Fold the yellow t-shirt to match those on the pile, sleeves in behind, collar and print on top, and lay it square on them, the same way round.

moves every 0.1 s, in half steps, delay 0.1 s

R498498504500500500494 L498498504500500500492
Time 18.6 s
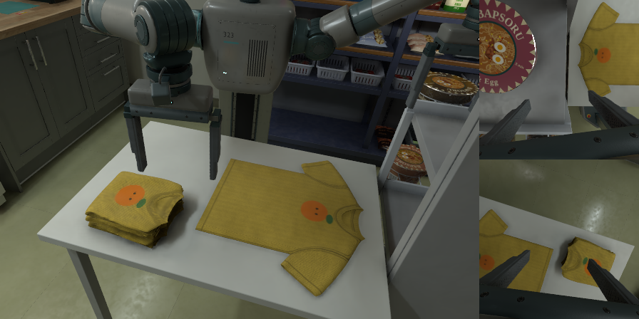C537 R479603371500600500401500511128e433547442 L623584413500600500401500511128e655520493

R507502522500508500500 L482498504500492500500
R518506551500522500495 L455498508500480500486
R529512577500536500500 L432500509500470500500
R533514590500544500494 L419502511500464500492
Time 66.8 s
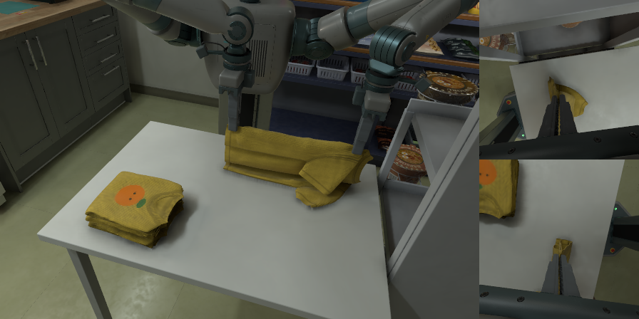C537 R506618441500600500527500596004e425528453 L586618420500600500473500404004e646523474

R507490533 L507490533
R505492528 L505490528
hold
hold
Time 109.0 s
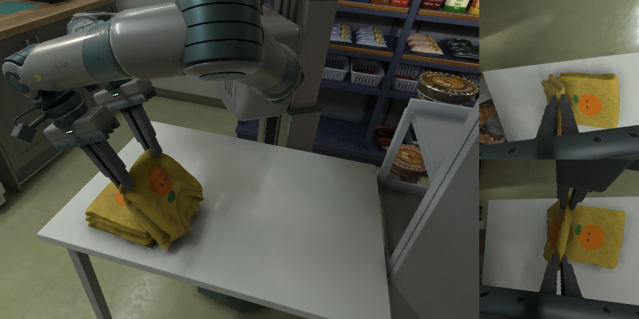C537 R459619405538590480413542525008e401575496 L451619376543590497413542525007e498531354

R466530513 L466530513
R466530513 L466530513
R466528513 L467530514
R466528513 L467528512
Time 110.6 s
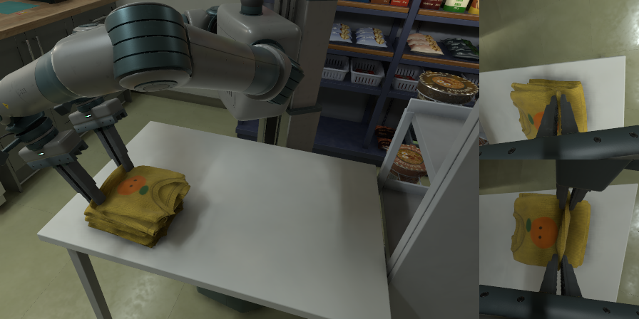C537 R438637411538590480413542525008e395587507 L430636381543590497413542525007e475540361

R487506507 L486508506
R493504505
hold
hold
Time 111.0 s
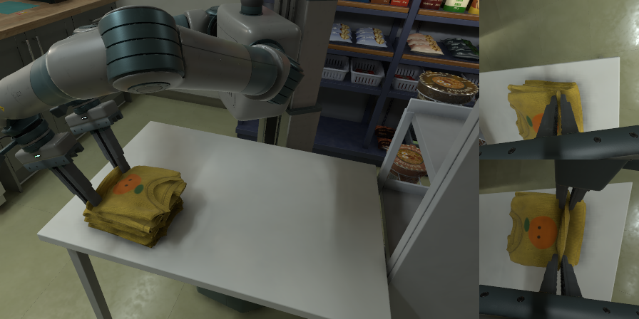C537 R436638411538590480413542525008e394588508 L428638382543590497413542525007e474540362

hold
R501498503500500500508 L501498503500500500508
hold
hold
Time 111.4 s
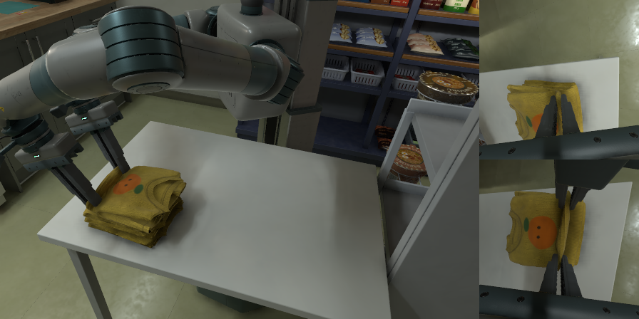C537 R436638411538590480413542525016e394588508 L428638382543590497413542525016e474541362

hold
R501496503499500502509 L501496503500500500509
R498496504501500503500 L498496504
R493494505503498504509 L493494505501500503509
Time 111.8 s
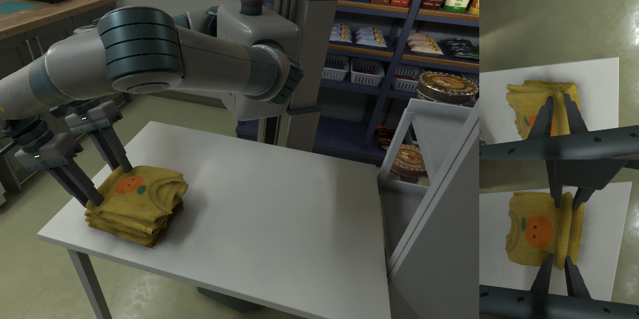C537 R436638411538590480413542525025e394587508 L428638382543590497413542525025e473541362

R487494507503498506500 L487494507502500505500
R482492508502500508505 L482492508502500510505
R476488510504500514500 L476488510503500515500
R471484512506500519504 L471484512506500519504
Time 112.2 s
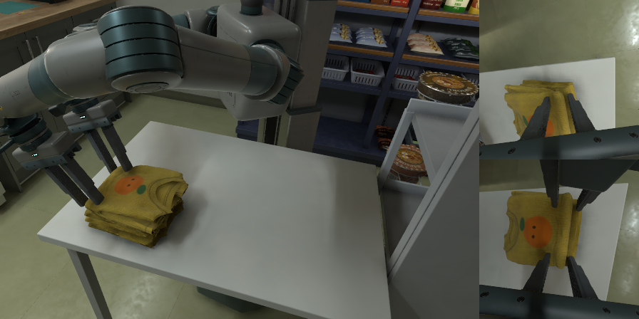C537 R434637412535592481411539525039e394585508 L426637383540592498411539525038e474540362

R467480512506500526500 L466480513507500524500
R465476511508500532505 L466476513509500530505
R472472510508500532500 L472470510508500532500
R482464508508500532506 L482464508508500532507
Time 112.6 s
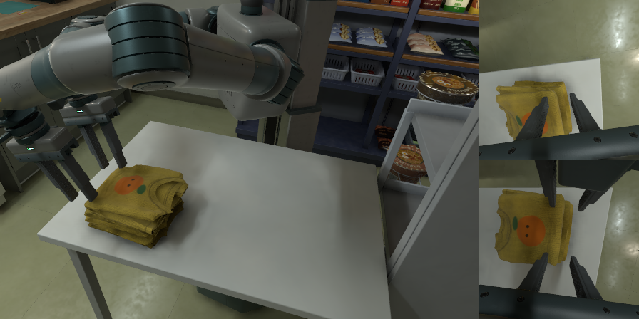C537 R428635414522596485407525526047e395577506 L420635384528596501407526526047e479538359

R492456507507500529500 L490456506507500529500
R497448505508500527507 L497448505508500527506
R498438504506500526500 L500438504509500525500
R501434503507500524500 L501432503507500524500e562492474
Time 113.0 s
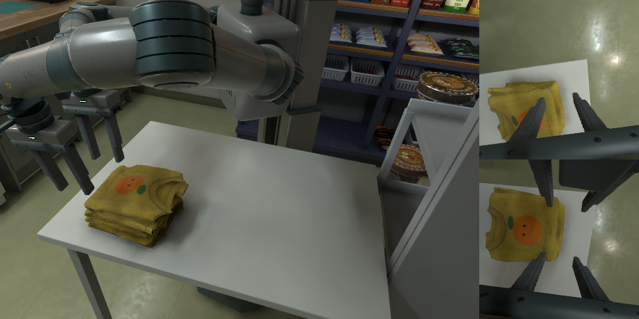C537 R427628414507599489404509527060e398566502 L418628385512599505404510527060e489535355

R501448503 L501448503
L501468503
hold
R498496504
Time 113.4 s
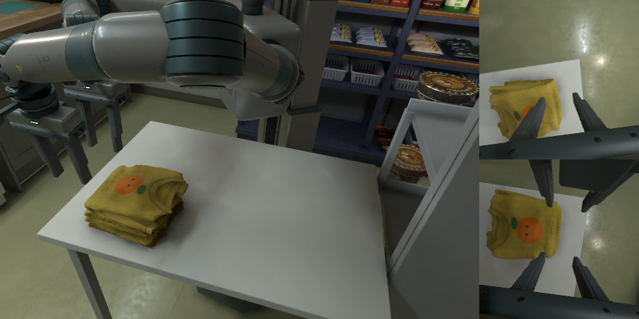C537 R427621414498600492404500527060e401560500 L418621385503600508404501527060e495534353

hold
hold
hold
hold
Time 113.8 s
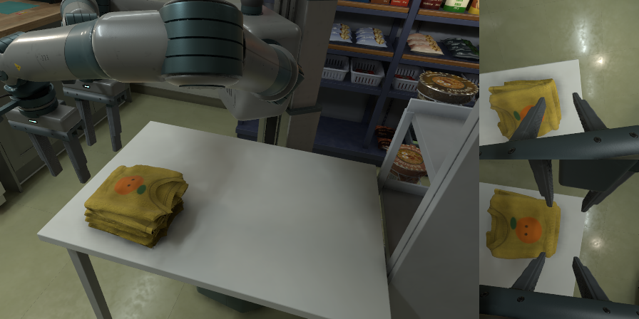C537 R426620414498600492404500527060e401560500 L418620385503600508404501527060e495534353

R498472504500500500514 L500472504501500503514
R496444507500500500528 L496444507501500503528
R495422509 L495422509
R495416513499500502514e509450509 L495418513500500500515
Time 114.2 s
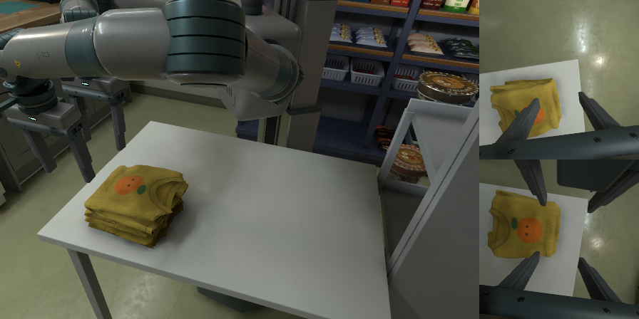C537 R426616414498600492404500527088e401556501 L418616385502600509404500527088e497532354

R494420515e509454509 L494420515
R491424516500500500510e508456511 L493424517500500500509
R492430519500500500500 L492428519
R495432522500500500505 L494434520500500500506
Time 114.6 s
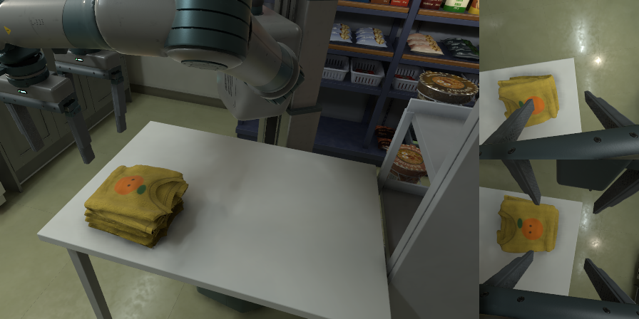C537 R425604416497600492404500527112e403549503 L417604387502600509404499527112e497527357

R497438528 L495438522
R497440535500500500506 L493440526500500500505
R497444544 L493444530e484482521
R498448551500500500505 L494446533500500500505e484482521
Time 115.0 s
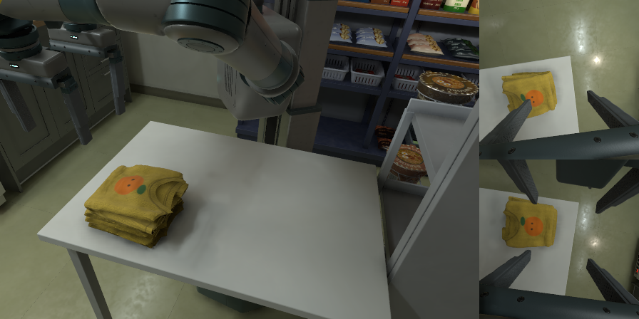C537 R424594420497600492404500527123e402544507 L415594390502600509404499527123e496522360

R498450558 L494450537e483482523
R500456559 L494456537e483480523
R502468547 L496468529e486488517
hold
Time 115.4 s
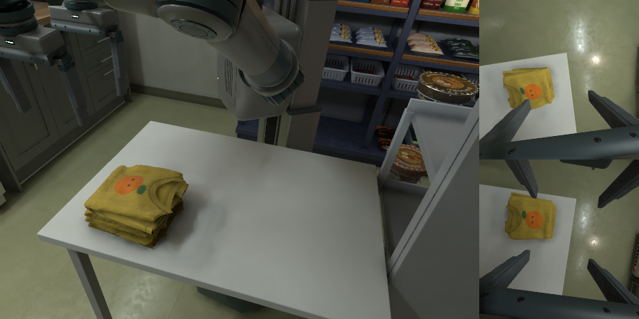C537 R423587429497600491404500527128e400540514 L414587395502600509404500527128e494519364

hold
hold
hold
hold
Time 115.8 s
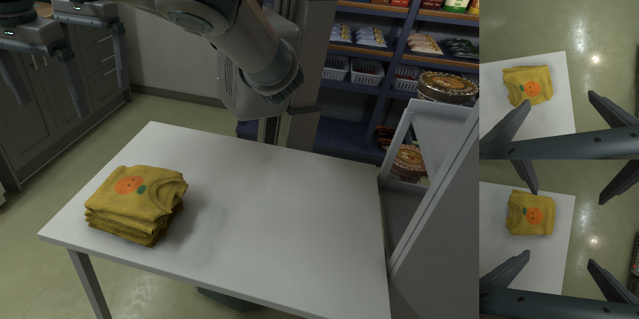C537 R424585430497600492404500527128e400540514 L414586396502600509404500527128e494519364

hold
hold
hold
L503498504
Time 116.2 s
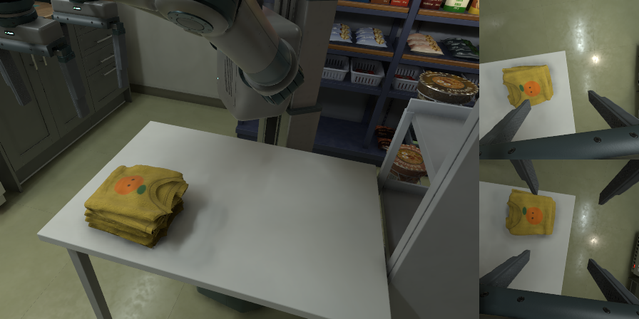C537 R424585431497600492404500527128e400540514 L414585397502600509404500527128e494519364

hold
hold
hold
hold
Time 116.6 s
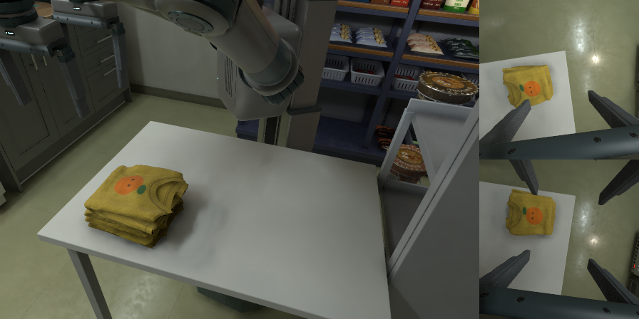C537 R424585431497600492404500527128e400540514 L414585397502600509404500527128e494519364

R501498503 L501498503
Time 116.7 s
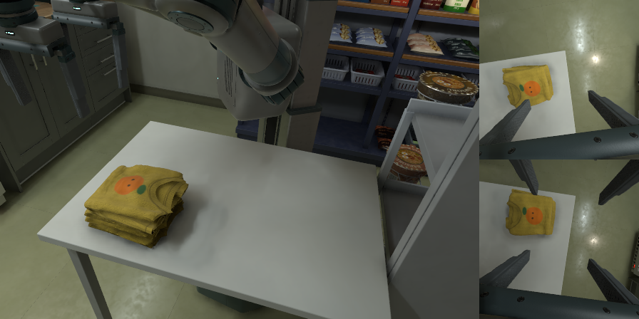C537 R424585431497600492404500527128e400540514 L414585397502600509404500527128e494519364

done
